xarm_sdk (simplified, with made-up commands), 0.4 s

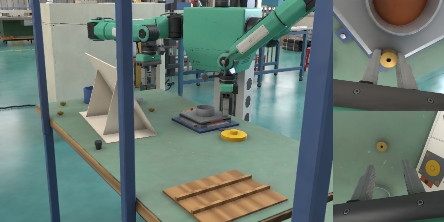R 444 -139 921, 1 0 -100, 99 -12 1, 42. L 394 217 835, -1 0 -100, -91 -42 1, 24. Base. Camera 1730 880 1262, -78 -56 -28, -58 81 1
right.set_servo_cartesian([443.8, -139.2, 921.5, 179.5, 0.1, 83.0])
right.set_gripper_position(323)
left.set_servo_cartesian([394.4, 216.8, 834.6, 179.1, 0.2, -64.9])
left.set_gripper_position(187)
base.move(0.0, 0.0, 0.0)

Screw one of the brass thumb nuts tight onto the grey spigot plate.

right.set_servo_cartesian([443.9, -139.1, 921.8, 179.5, 0.1, 83.0])
left.set_servo_cartesian([394.8, 215.9, 834.9, 178.7, -0.1, -60.0])
left.set_gripper_position(0)
base.move(0.0, -0.1, 0.0)
